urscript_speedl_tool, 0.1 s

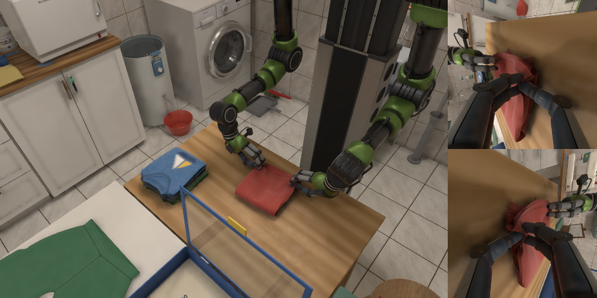R 79 877 801, 67 55 -50, 41 -83 -37, 0, tips 0 -7 141, 12 7 144, -12 7 143. L 197 877 713, -64 55 53, 45 83 -32, 0, tips 0 3 140, 12 -7 144, -12 -7 144. Base. Camera 909, -4 70 71, 100 5 0

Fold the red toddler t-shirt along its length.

speedl(in_tool([0.002, 0.009, 0.011, 0.00, 0.00, 0.00]), a=5) # right
rq_move(231) # right
set_thumb([0.000, -0.101, 0.032]) # right
set_index([0.000, 0.081, 0.021]) # right
set_middle([0.000, 0.081, 0.021]) # right
speedl(in_tool([0.000, -0.008, 0.000, 0.00, 0.00, 0.00]), a=5) # left
rq_move(233) # left
set_thumb([0.000, 0.131, 0.031]) # left
set_index([0.000, -0.101, 0.021]) # left
set_middle([0.000, -0.112, 0.031]) # left
set_base([0.000, 0.000, 0.00])
